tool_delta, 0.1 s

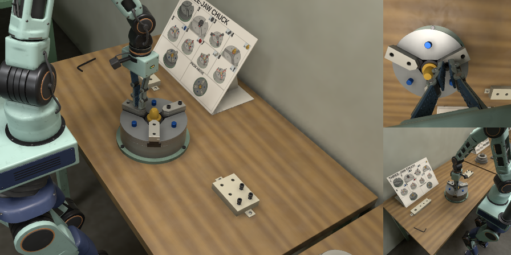R -87 919 1151, -1 100 -1, -76 0 65, 11. Base. Camera 1049, 5 66 75, 100 -8 0

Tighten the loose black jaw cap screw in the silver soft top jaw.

R500499500500500510489 B500500500
